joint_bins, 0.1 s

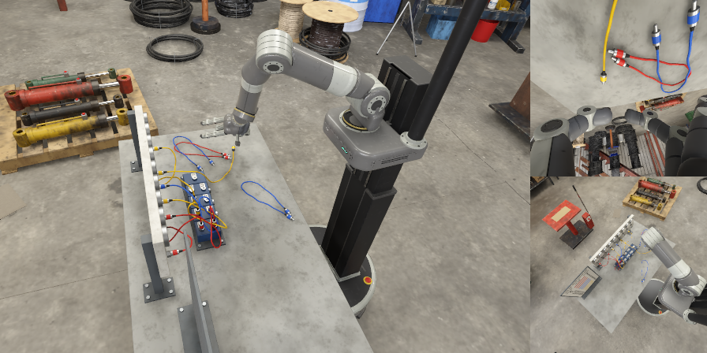R joints 3 59 -35 120 18 -10 -17, 417 -411 963, 3 -58 -82, 96 -21 19, 18, tips 0 -22 158, 30 125 157, 0 20 160, -30 125 157. Torso joints 968. Base. Camera 835 868 1989, -32 -65 -69, -93 37 8

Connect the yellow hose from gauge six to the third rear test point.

134 134 131 122 128 132 129 31 128 128 128 128 128 128 128 128 128 128 128 128 128 128 128 128
